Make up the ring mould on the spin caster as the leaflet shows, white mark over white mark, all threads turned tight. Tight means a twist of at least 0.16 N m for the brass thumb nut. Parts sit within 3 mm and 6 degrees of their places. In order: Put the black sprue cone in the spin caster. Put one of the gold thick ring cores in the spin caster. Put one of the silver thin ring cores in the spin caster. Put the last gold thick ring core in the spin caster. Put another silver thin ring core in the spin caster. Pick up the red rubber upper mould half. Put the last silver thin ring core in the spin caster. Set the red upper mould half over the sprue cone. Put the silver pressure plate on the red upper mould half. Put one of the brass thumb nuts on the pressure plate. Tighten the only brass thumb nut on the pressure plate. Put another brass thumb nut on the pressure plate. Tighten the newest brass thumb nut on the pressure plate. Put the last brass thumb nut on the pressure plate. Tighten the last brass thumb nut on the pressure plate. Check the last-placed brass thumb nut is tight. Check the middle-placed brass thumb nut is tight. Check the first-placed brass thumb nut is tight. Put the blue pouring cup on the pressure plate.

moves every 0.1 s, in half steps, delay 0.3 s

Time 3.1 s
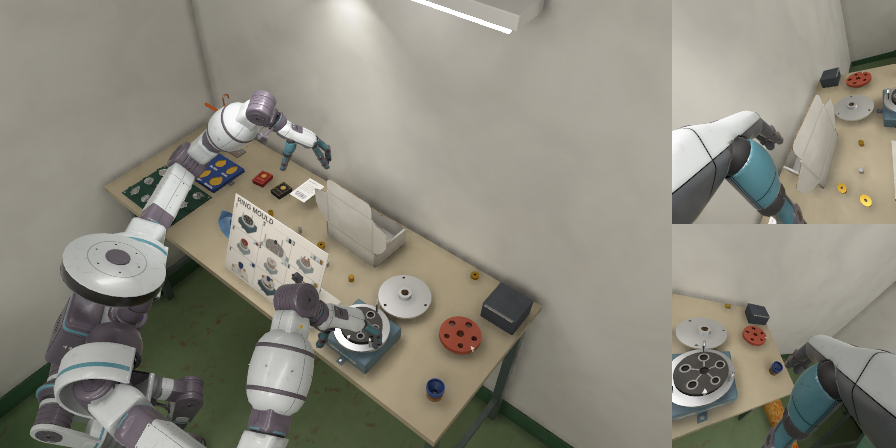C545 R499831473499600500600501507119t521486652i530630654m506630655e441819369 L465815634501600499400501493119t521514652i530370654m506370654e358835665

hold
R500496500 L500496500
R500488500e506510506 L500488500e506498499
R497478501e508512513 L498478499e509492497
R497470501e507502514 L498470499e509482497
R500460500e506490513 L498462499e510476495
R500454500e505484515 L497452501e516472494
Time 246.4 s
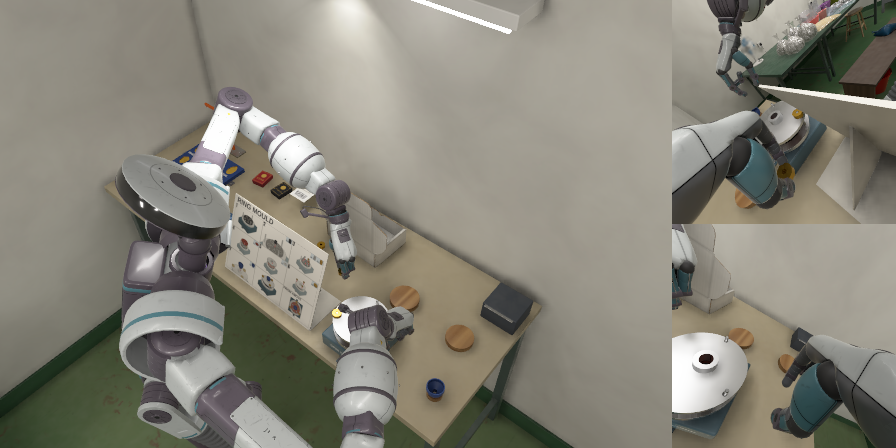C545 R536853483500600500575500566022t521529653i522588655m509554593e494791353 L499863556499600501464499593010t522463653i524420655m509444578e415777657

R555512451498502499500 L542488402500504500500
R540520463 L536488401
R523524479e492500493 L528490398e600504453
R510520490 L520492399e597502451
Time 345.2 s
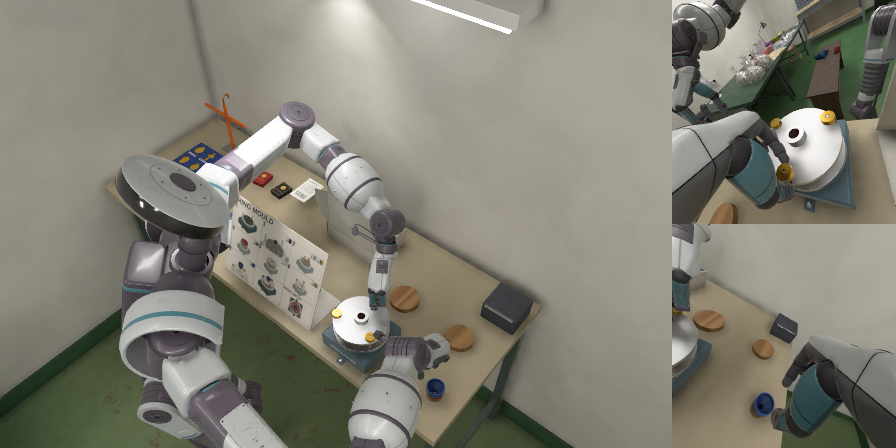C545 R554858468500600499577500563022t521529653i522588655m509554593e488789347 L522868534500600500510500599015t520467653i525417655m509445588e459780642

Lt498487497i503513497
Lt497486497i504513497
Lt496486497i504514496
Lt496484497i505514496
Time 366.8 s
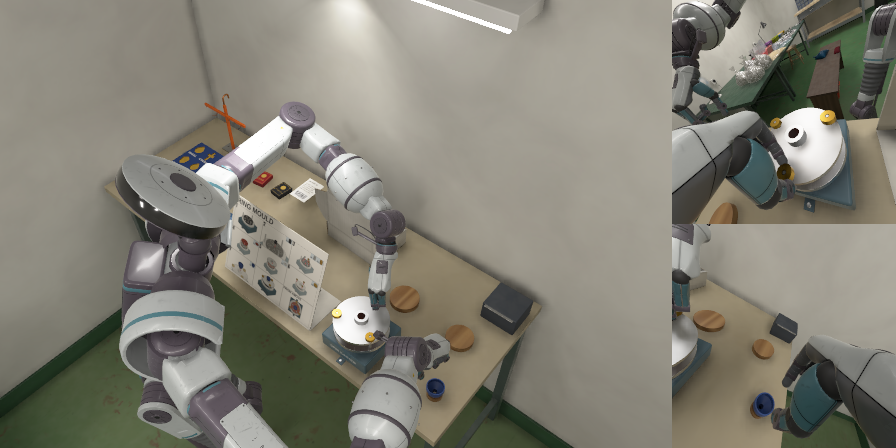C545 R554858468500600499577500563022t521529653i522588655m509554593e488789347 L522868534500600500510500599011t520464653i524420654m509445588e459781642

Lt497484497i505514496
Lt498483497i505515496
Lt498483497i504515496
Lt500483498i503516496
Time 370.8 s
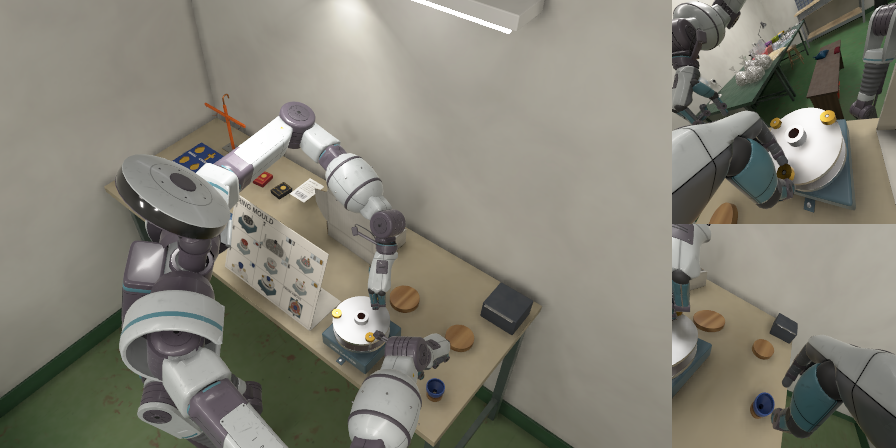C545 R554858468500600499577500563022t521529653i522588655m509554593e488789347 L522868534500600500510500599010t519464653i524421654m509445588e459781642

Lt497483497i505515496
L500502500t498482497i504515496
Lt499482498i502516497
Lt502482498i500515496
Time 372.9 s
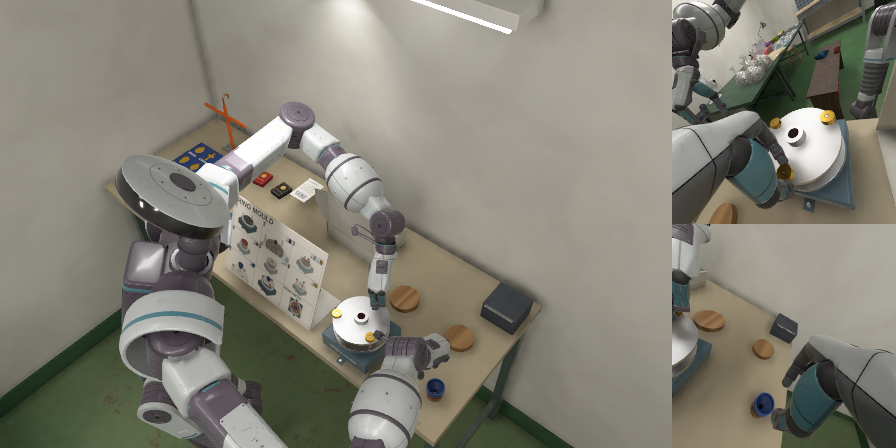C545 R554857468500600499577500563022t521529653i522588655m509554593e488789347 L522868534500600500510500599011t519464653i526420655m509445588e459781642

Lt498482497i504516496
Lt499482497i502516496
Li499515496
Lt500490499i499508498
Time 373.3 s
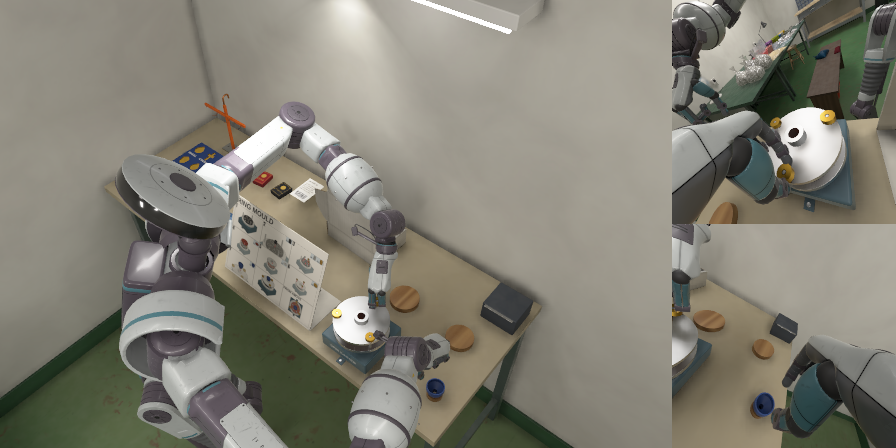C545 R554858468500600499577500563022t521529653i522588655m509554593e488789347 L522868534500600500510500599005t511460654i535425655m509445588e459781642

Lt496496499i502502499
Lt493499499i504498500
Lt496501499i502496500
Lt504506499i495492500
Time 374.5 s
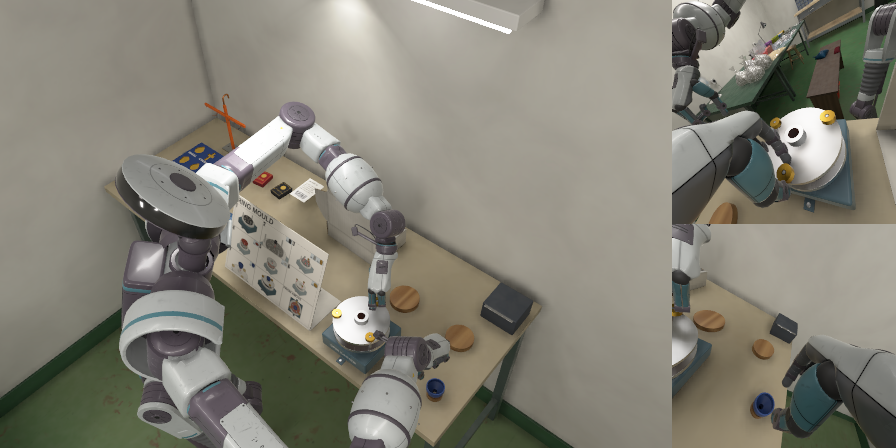C545 R554858468500600499577500563022t521529653i522588655m509554593e488789347 L522868534500600500510500599014t516466654i528417655m509446591e459781642

Lt500504500i498497500
Lt500503500
Li499498500
hold
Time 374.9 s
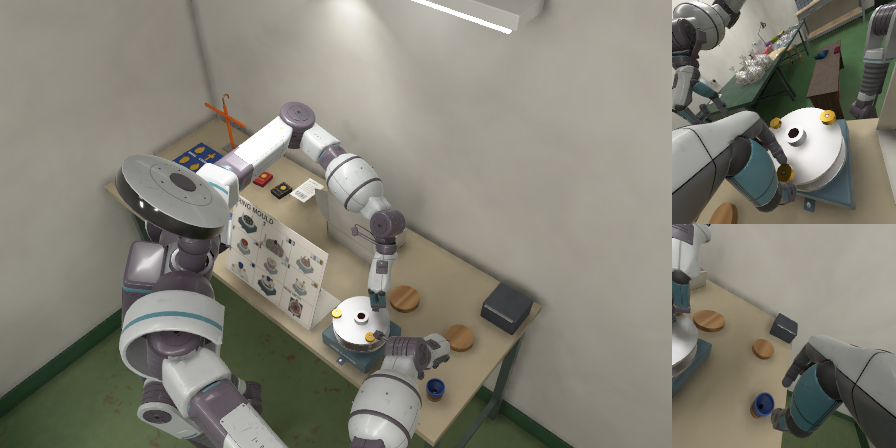C545 R554858468500600499577500563022t521529653i522588655m509554593e488789347 L522868534500600500510500599019t521470653i523414655m509445592e459781642

hold
L500490500
L500472500
L500462500
L500464500
L500476500
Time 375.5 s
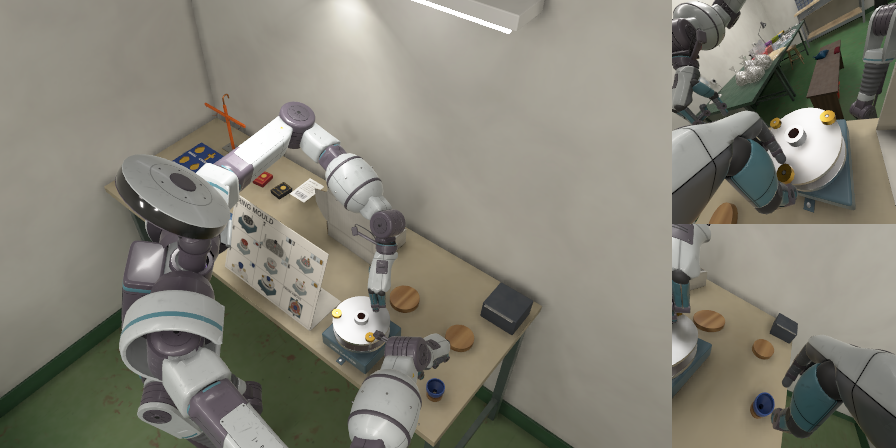C545 R554858468500600499577500563022t521529653i522588655m509554593e488789347 L522867534500600500510500599022t521472653i522412655m509445593e459780642

L500490500
hold
hold
hold
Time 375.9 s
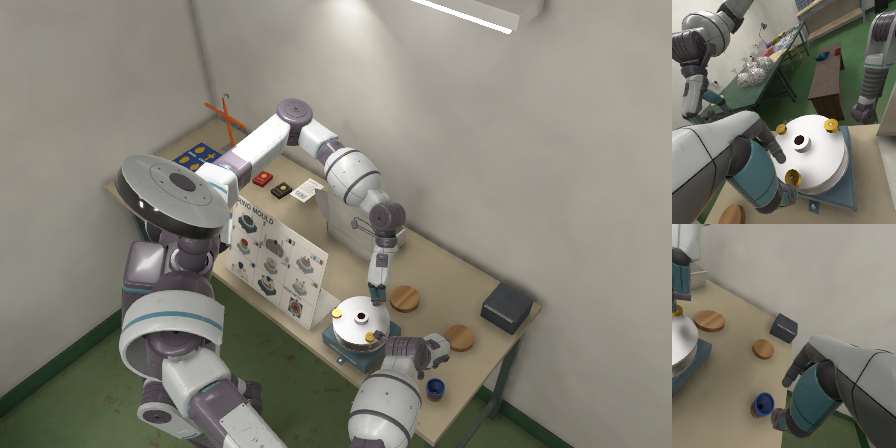C545 R554857468500600500577500563022t521529653i522588655m509554593e488789347 L522860534500600500510500599022t521472653i522412655m509445593e458778643

Lt500502500i500497500m500500501
Lt500510502i501488502m499500513
Lt500525502i505473502m498483541
Lt500534500i509467500m496448556
Lt501528497i507474497m501432543
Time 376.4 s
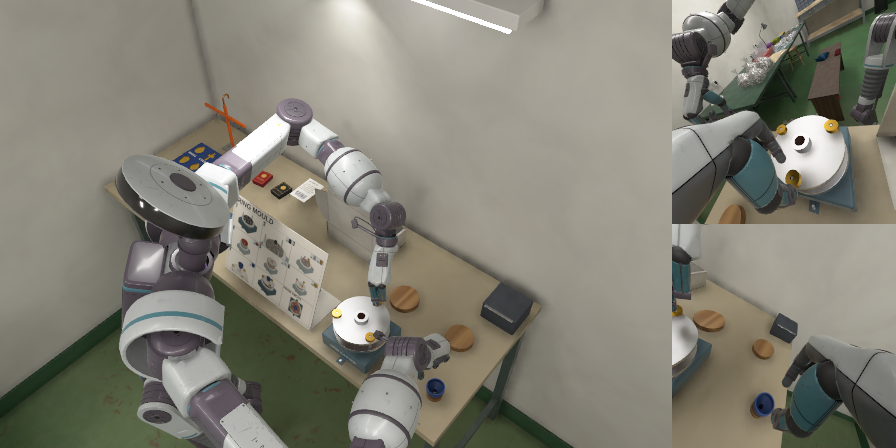C545 R554858468500600499577500563022t521529653i522588655m509554593e488789347 L522860534500600500510500599028t521475654i522408656m509446597e458778643

Lt500518496i507485497m502452517
Lm503473501
Lm501488499
Lt500501500i500499500
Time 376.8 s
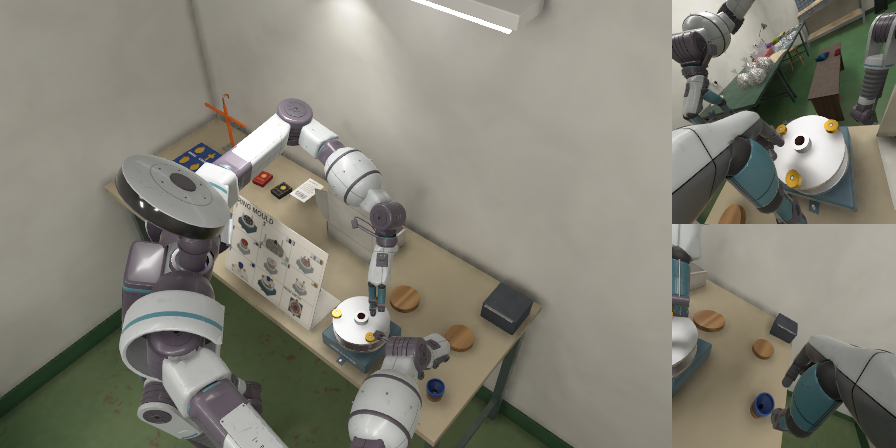C545 R554858468500600499577500563022t521529653i522588655m509554593e488789347 L522860534500600500510500599113t522510653i532372654m508382655e458778643

hold
hold
hold
L500496500t500494501i500504501m500502500
L500494500t500491501i500508501m500506500
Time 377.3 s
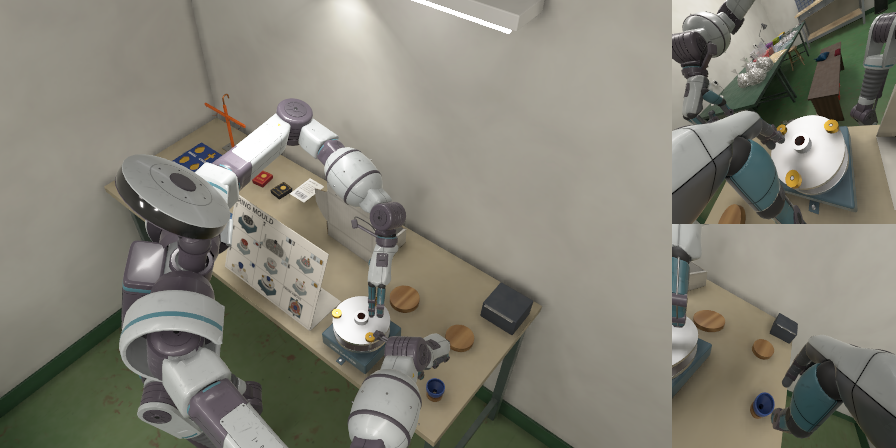C545 R554858468500600499577500563022t521529653i522588655m509554593e488789347 L522860534500600500510500599119t521514652i533370654m509370654e458778643

L500492500t500489501i500510500m500509500e500490500
L500492500t500489500i500510500m500510500
Lt500489500i500509500m500511500
Lt500490500i500510500m500511500
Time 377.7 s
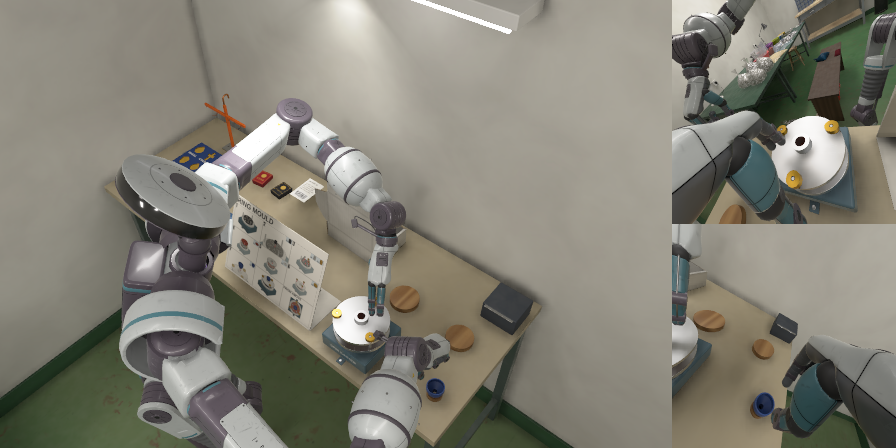C545 R554858468500600499577500563022t521529653i522588655m509554593e488789347 L522859534500600500510500599106t521504653i533379655m509376654e458777643

L499506502t500490500i500510500m500511500
L499508502t500489500i500510500m500510500
L499512502t500489500i500510500m500510500
L502510501500498500500t500490500i500511500m500510500
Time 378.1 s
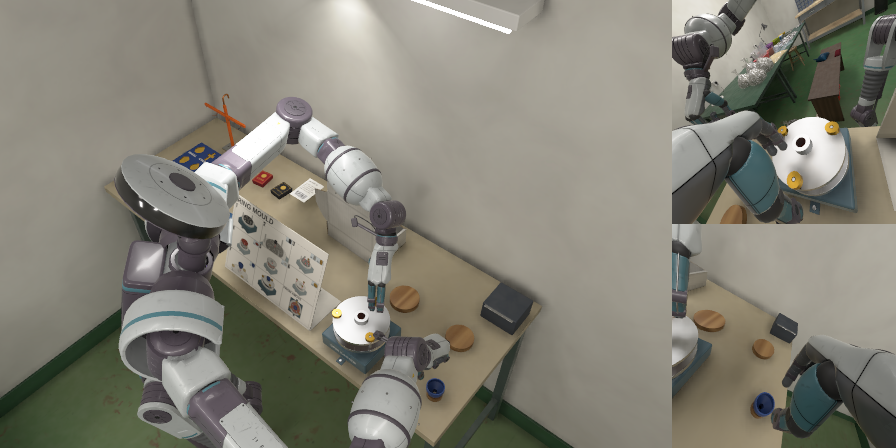C545 R554858468500600499577500563022t521529653i522588655m509554593e488789347 L522859534500600500510500599079t521491653i533392655m509390654e458777643

L500510500t500491500i500511500m500511500
L500508500t500492500i500506500m501511500
L500508500t500498500i500505500m501504500
L500506500t500498500i500504500m500504500
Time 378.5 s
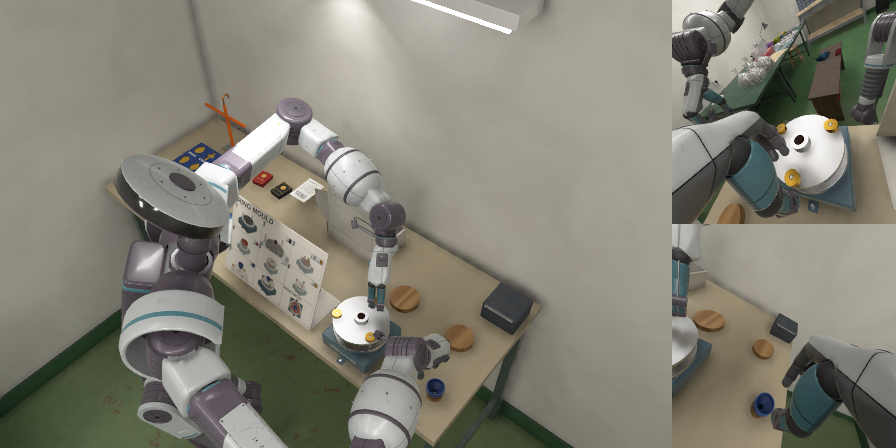C545 R554858468500600499577500563022t521529653i522588655m509554593e488789347 L522861534500600500509500600053t521478653i533406655m509404654e458778643

L500506500t500501500i500501500m500501500
L500506500t500495499i500502499m500504499
L500506500t500498500i500501500m500501500
Lt500497500i500502500m500501500
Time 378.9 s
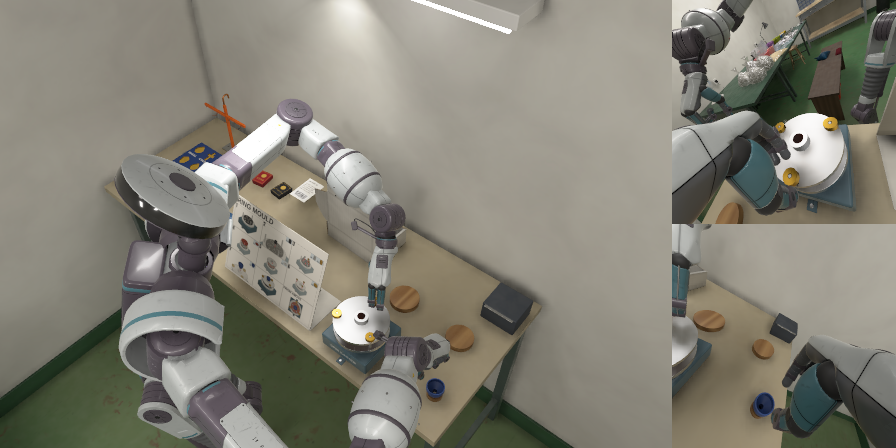C545 R554858468500600499577500563022t521529653i522588655m509554593e488789347 L522863534500600500509500600044t521475653i533411655m509410654e458779643

L500502500t501492499i500505500m500503500
Lt500501500i500499500m500500501
Lt500502500
hold
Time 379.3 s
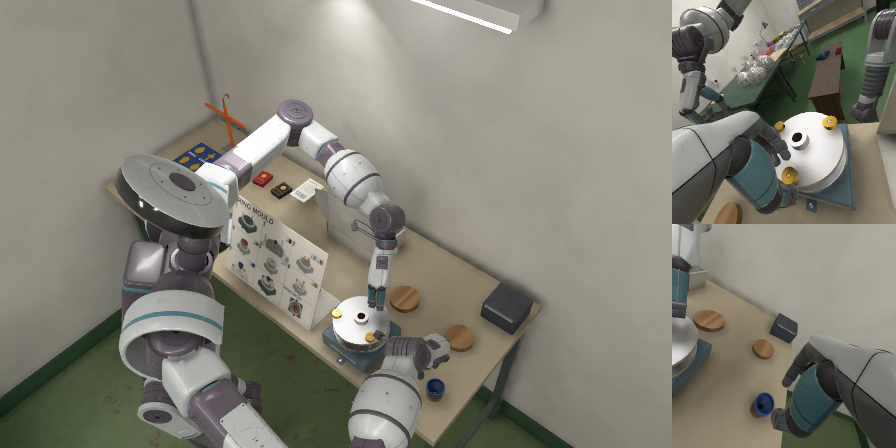C545 R554858468500600499577500563022t521529653i522588655m509554593e488789347 L522864534500600500510500600036t522470653i533414654m509413654e458779643

L500500500
L500508500
L498518499497502501500
L498520499
L500514500500500500500
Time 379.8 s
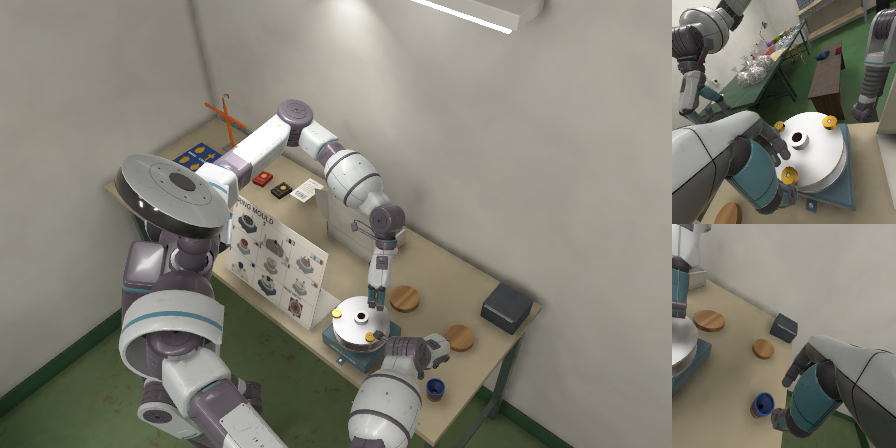C545 R554858468500600499577500563022t521529653i522588655m509554593e488789347 L522864534500600500510500600040t522472653i533411654m509412655e458779643

L500508500
L500504500
L500502500
Lt500499500i500501500m500503499
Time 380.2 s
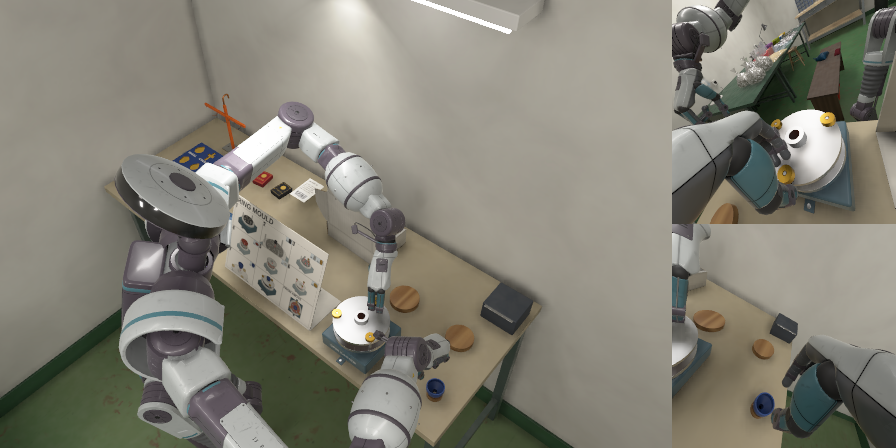C545 R554858468500600499577500563022t521529653i522588655m509554593e488789347 L521867534500600500510501599040t522472653i533411654m509412655e458781642

Lt500496500i500504500m500506499
hold
Lt500497500i500504500m500504500
Lt500497500i500504500m500504500
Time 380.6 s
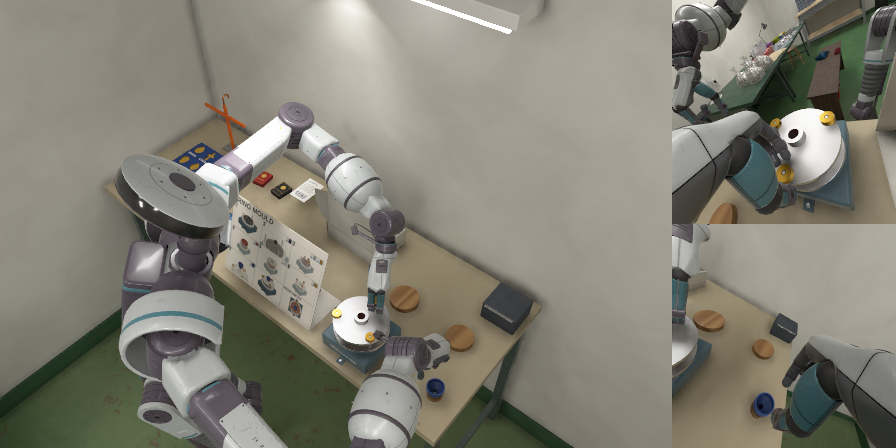C545 R554858468500600499577500563022t521529653i522588655m509554593e488789347 L521868534500600500510500599036t522470653i533413654m509415654e458781642

Li500504500m500504500
Lt500497500i500505500m500501500
Lt500497500i500505500m500499500
Lt500497500i500505500
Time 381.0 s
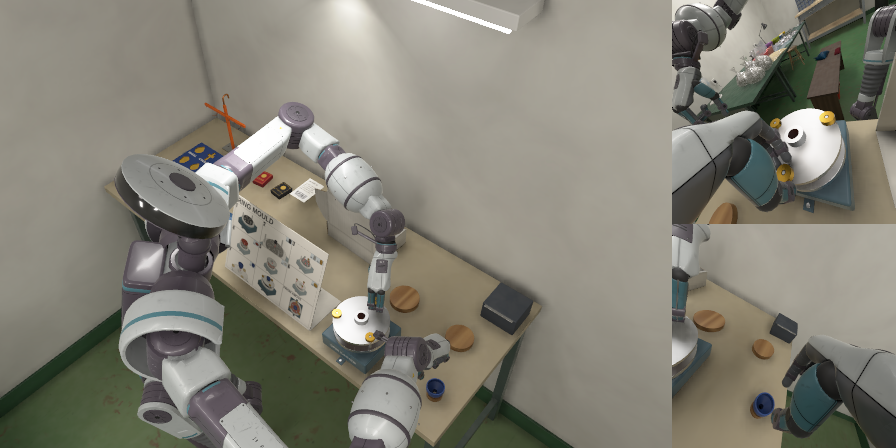C545 R554858468500600499577500563022t521529653i522588655m509554593e488789347 L521868534500600500510500599027t522466653i533418654m509420654e458781642

Lt499497500i500505500
Lt500496499i500502499m500503499
Lt501487497i499506498m499507498
Lt502481494i499509496m499510496
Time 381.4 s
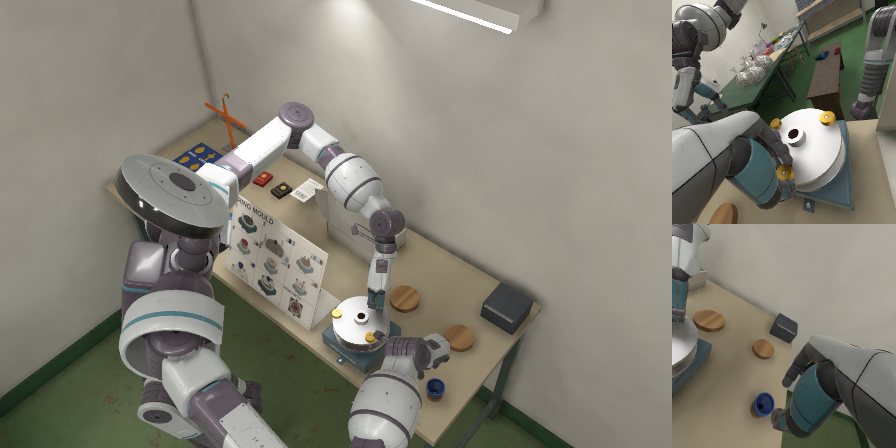C545 R554858468500600499577500563022t521529653i522588655m509554593e488789347 L521868534500600500510500599022t522463653i534423655m509420654e458781642

Lt502478493i498511496m499511496
Lt502477492i498511496
L501500498i498512496m500512496
hold
Lt502475492i498513496
Lt502476492i498512496
Lt502475491m499512495
Lt503471489i498514495m499514494
Lt503466486i497517494m499516493
L500500500500510500500
L500500500500520500500t503467487e517498491
L501500498500522500500t503470488i498516494m499515494
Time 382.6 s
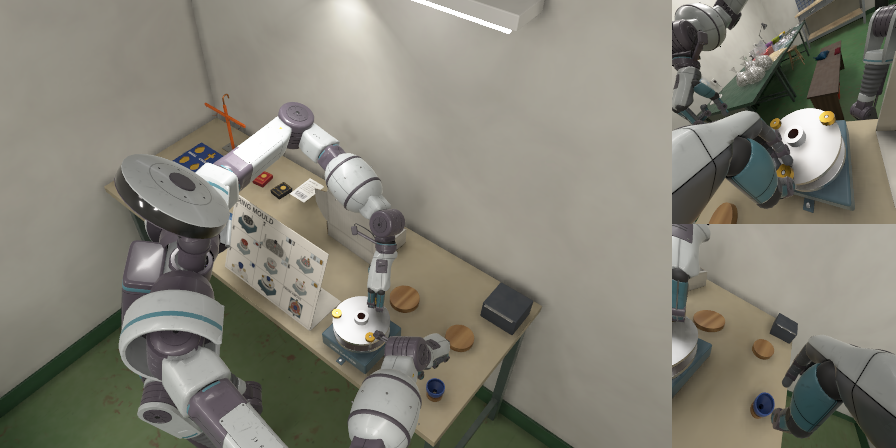C545 R554858468500600499577500563022t521529653i522588655m509554593e488789347 L521868534500600500510500599018t522461652i534425654m509421654e458781642

L501500498500522500500t502469488
L500500500499524502500t501467487i497517494m499515494
L500500500500524500500t499467487
L500500500502524501500m499514494
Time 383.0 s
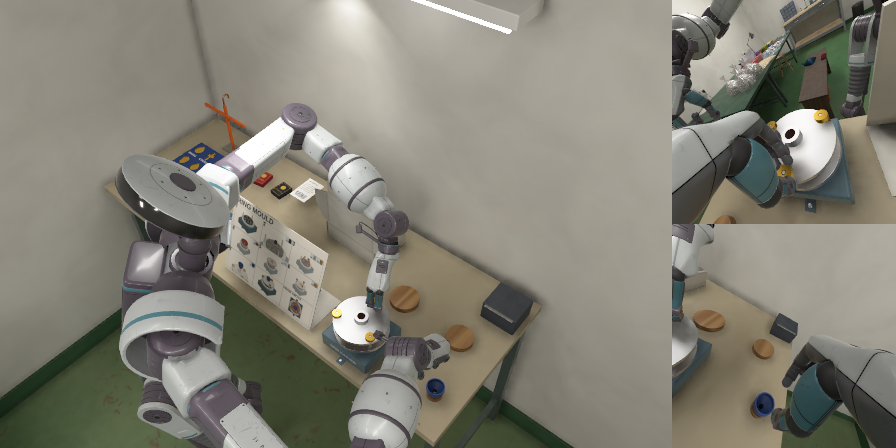C545 R554858468500600499577500563022t521529653i522588655m509554593e488789347 L522868534500600499525501597018t525461653i534424654m509422654e462782640

L500500500502524501500
L500500500500518500500e518496489
L500500500500512500500
L499500502500510500500t496467487i498519493m499513494
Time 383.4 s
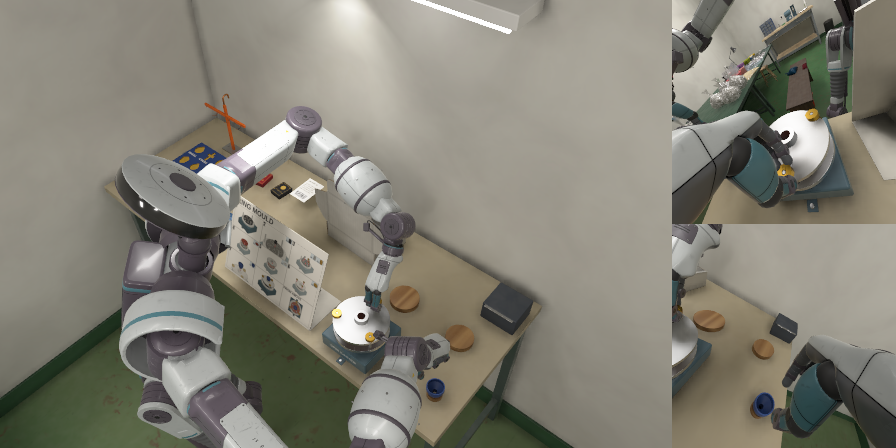C545 R554858468500600499577500563022t521529653i522588655m509554593e488789347 L522868534500600499541501591018t526461653i533423655m509423654e466783637

L499500502500510500500
L500500500500508500500
L500500500502508501500
L500500500502510501500t495468487
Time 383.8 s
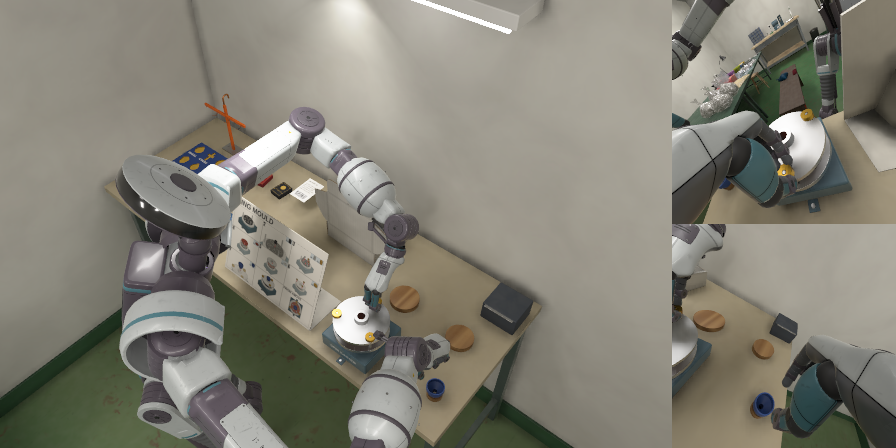C545 R554857468500600499577500563022t521529653i522588655m509554593e488789346 L522868534500600499548501588017t527461653i534423655m508423654e467782636

L500500500500510500500
L500500500500510500500
L500500500500508500500t493468487
L501500498500508500500
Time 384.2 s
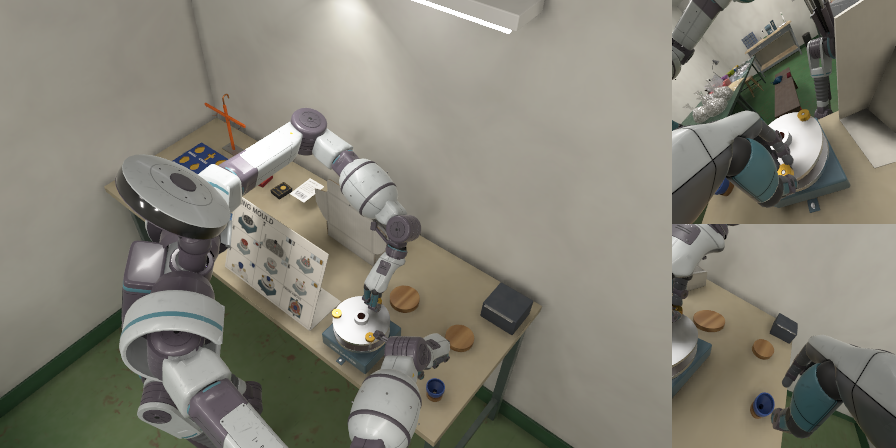C545 R554858468500600499577500563022t521529653i522588655m509554593e488789347 L522868534500600499553501585016t527460652i534424654m508423654e469783635

L501500498500510500500
L501500498500516500500i497515494
L501500498500520500500
L502500497500518500500
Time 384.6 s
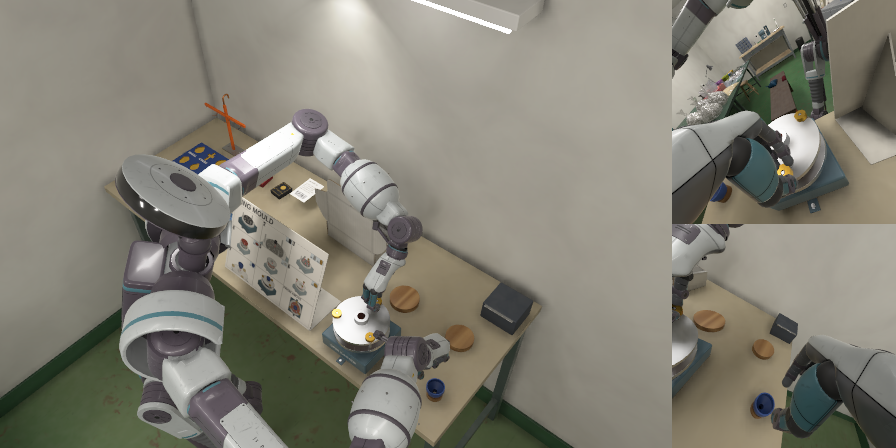C545 R554857468500600499577500563022t521529653i522588655m509554593e488789347 L521868534500600499558501582015t526460652i534426654m507423654e470783634

L502500497500514500500t492469487
L501500498500510500500
L502500497500510500500e512492491
L502500497500510500500e512492491
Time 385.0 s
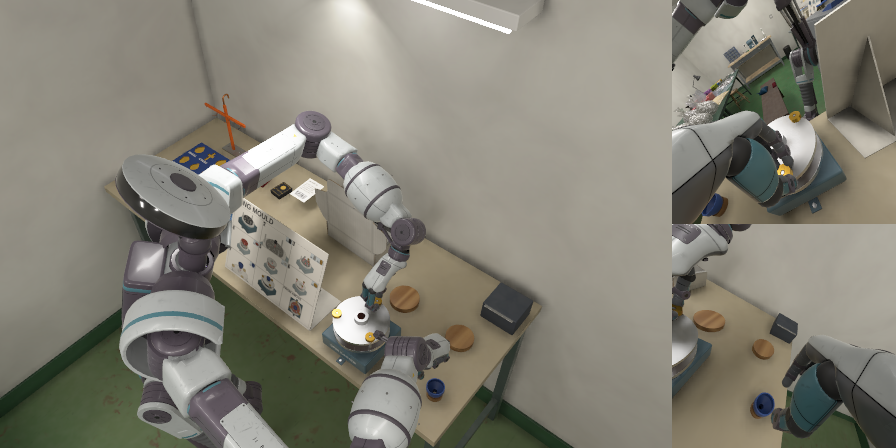C545 R554858468500600499577500563022t521529653i522588655m509554593e488789347 L521868535500600499567501575015t526460652i534427654m507422654e472784633

L502500497502508501500t491469487
L502500497502506501500
hold
Lt490469487
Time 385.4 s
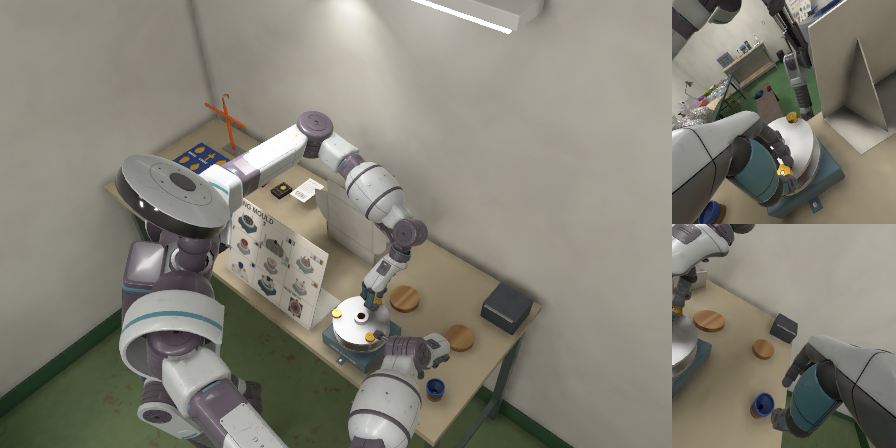C545 R554858468500600499577500563022t521529653i522588655m509554593e488789347 L521868535499600499570501571015t526460652i534427654m507422654e474783631

hold
L500500500500500500500
Lt489469486m501515493
L501500498
hold
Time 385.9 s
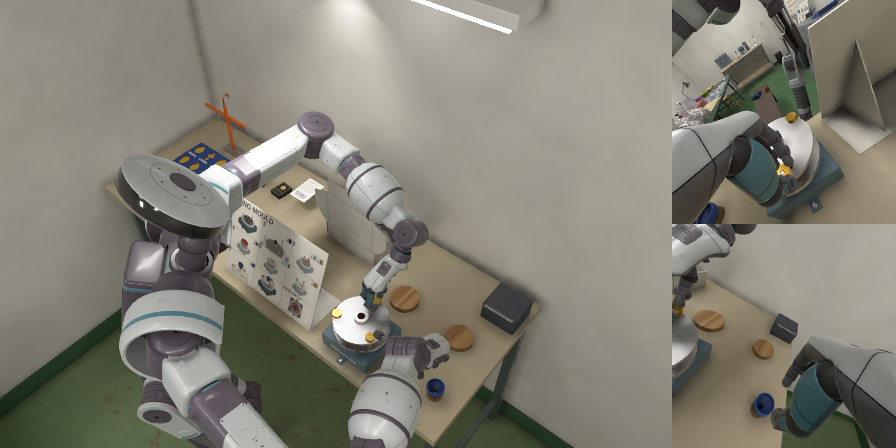C545 R554857468500600499577500563022t521529653i522588655m509554593e488789347 L521868535499600500570501571015t526460652i534427654m507422654e474783631

Lt491474489i497511496m500514494
Lt495489497i499505499m500506498
Lt500501500i501500500m500501500
Li501500500m500499500
Lt499500500i500499500
Lt498500500m500499500
Lt498501500i499498500m500498500
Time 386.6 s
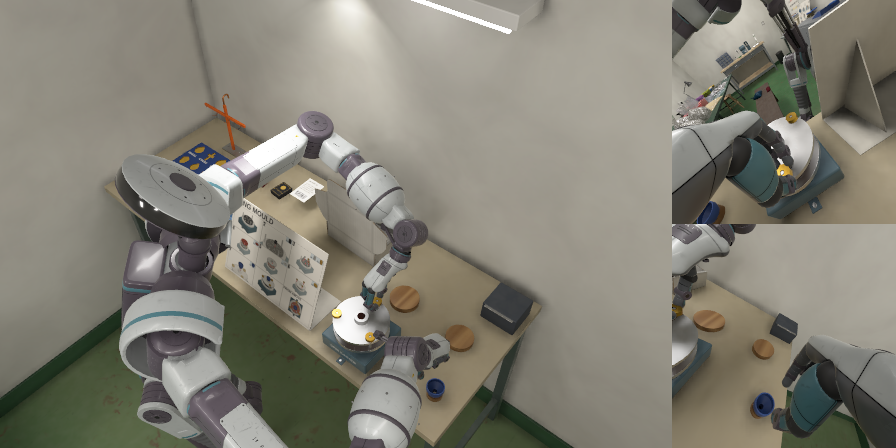C545 R554857468500600499577500563022t521529653i522588655m509554593e488789347 L521868535499600500570501571018t527461653i535426654m508421654e474783631

Lt497506500i500492500m500494500
Lt496510500i500487500m501490500
Lt496509500i499489500m501494500
Lt498504500i499495500m501499500
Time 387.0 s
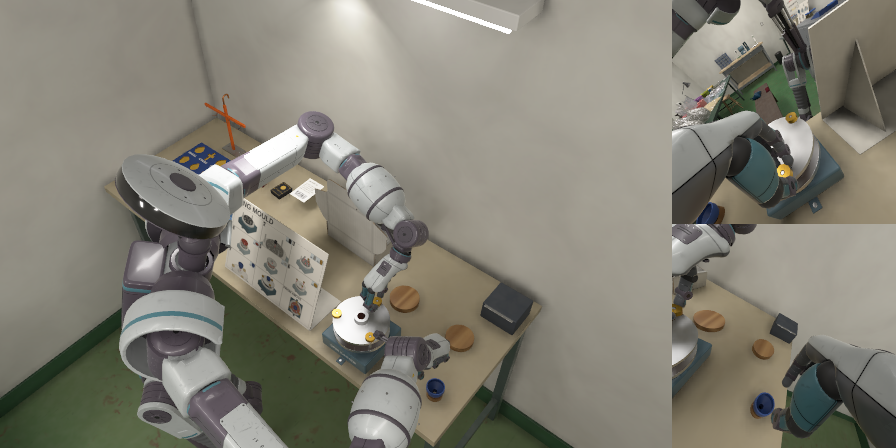C545 R554858468500600499577500563022t521529653i522588655m509554593e488789347 L521868535499600500571501571024t525464653i535422654m508417654e474783631

Li499500500
Li500500501m500501500
L498486499500502500500t499500500
L498468495
L496460470501494498500
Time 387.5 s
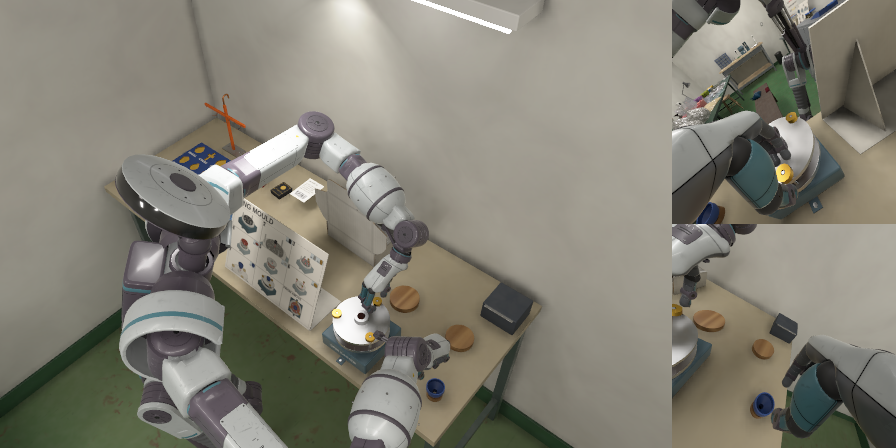C545 R554858468500600499577500563022t521529653i522588655m509554593e488789347 L521868534499600500571501571039t522472653i534412654m509412654e474783631

L489462443501484498500e511484493
L483470421500476500500e517484487
L482476410498472499500e522490482
L482488410498472499500e522496481
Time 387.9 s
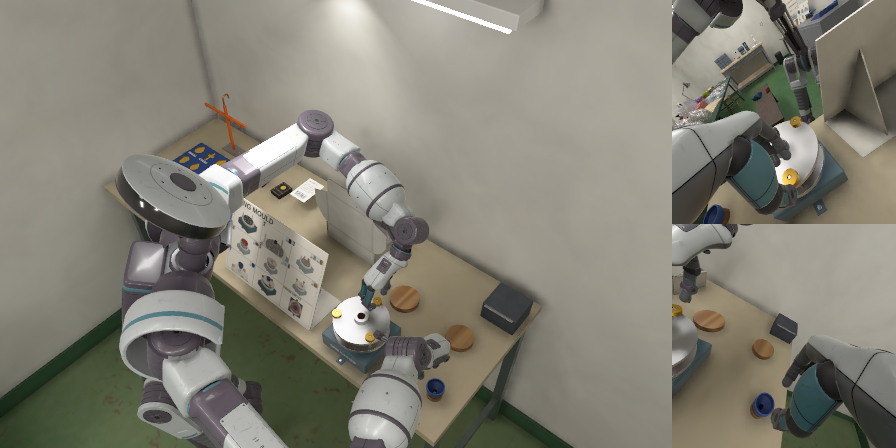C545 R554857468500600499577500563022t521529653i522588655m509554593e488789347 L521862530500600500569500572040t521472653i534412655m509412654e476780630

L483498417498474499500e525502475
L487510430498480499500e523504479
L488524447498486499500e520510481
L493530468498490499500e511514488
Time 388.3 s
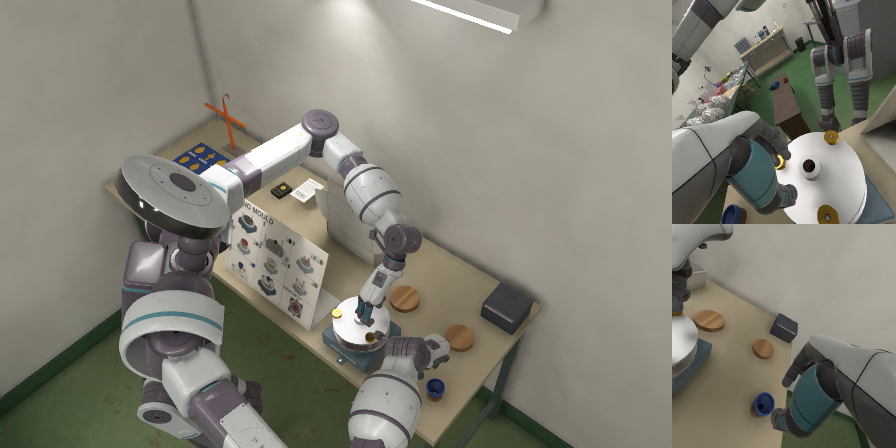C545 R554858468500600499577500563022t521529653i522588655m509554593e488789347 L517858512500600501553499585040t521472653i534412655m509412654e481778626

L498526487e503512495
L498518496
hold
hold
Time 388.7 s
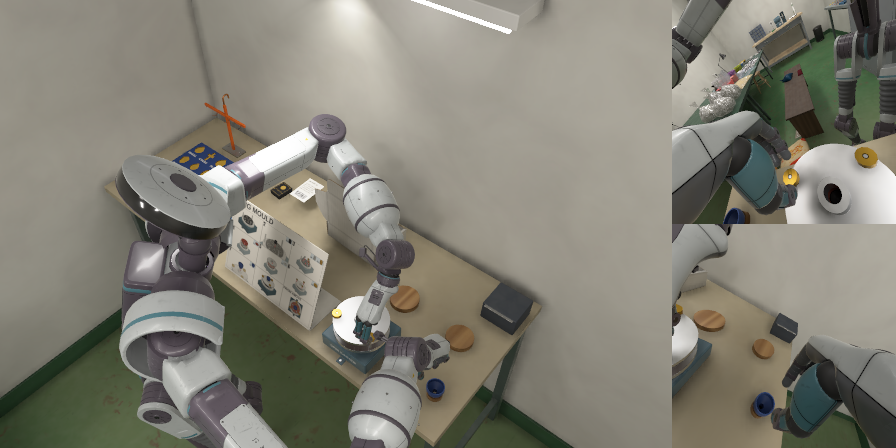C545 R554857468500600500577500563022t521529653i522588655m509554593e488789347 L515862502500600501545499589040t521472653i534412655m509412654e484780622

L502512501500498500500
L503520502500496500500
L503520502
L502512501
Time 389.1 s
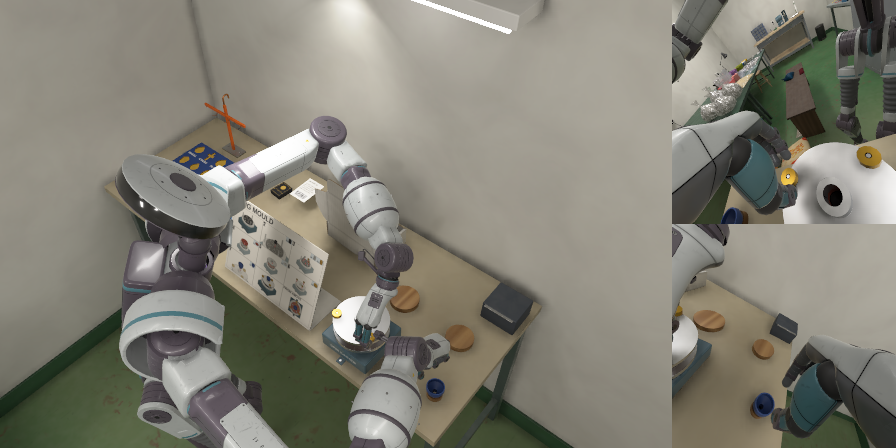C545 R554857468500600499577500563022t521529653i522588655m509554593e488789347 L514864502500600500544500590040t521472653i534412655m509412654e484781622

L500508500
L498506499
hold
hold
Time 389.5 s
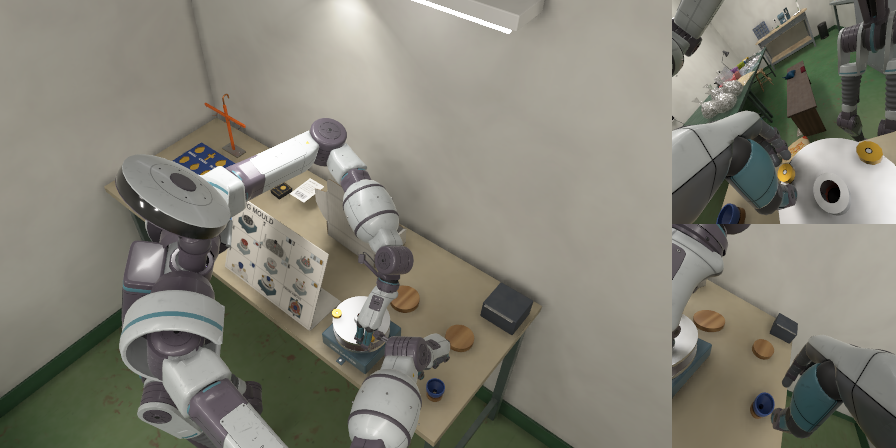C545 R554858468500600499577500563022t521529653i522588655m509554593e488789347 L515867502500600500543500590040t521472653i534412655m509412654e484783622

Lt500499500i500503499m500502500
Lt500496500i500507499m500505500
Li500506500
Lt500497500i500504500m500505500
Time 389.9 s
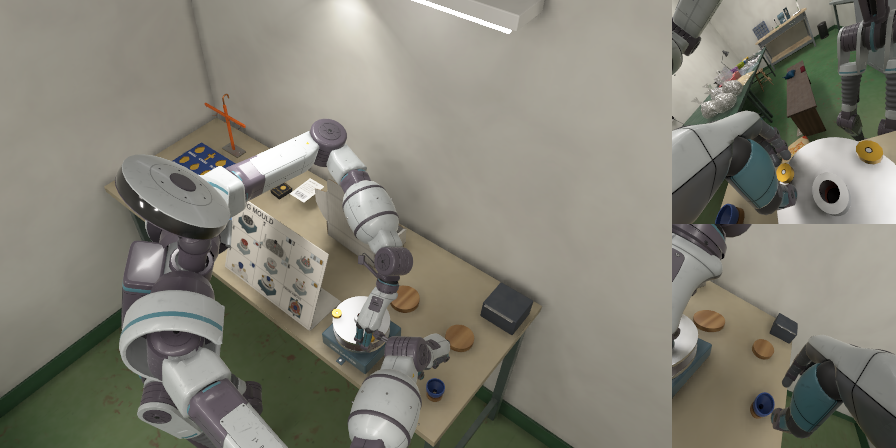C545 R554858468500600499577500563022t521529653i522588655m509554593e488789347 L515868502500600500543500590039t521472653i534413655m509412654e484783622

Lt500497500i500504500m500505500
Lt500497500i500505500m500505500
Lt500497500m500505500
Lt500496500i500505500m500499500
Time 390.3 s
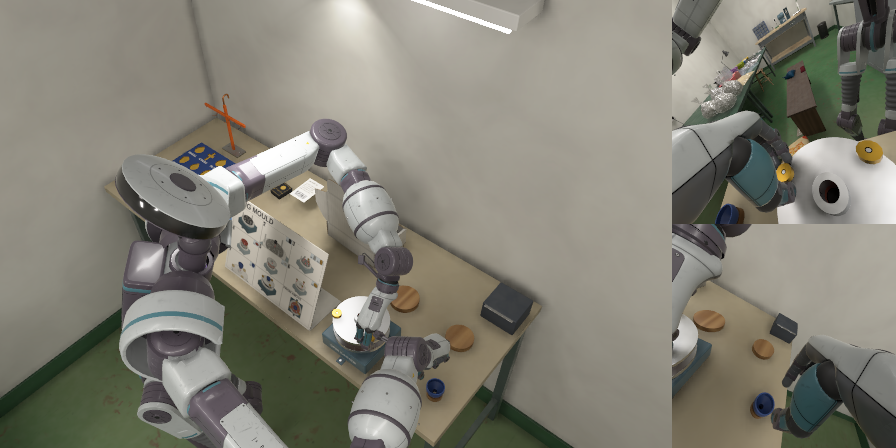C545 R554858468500600499577500563022t521529653i522588655m509554593e488789347 L515868502500600500543500590028t521468653i534420654m509419654e484783622

Li499500500
Lt500501500i500501499m500502499
Lt501488497i499507498m500509497
Lt502475492i498515496m499515495
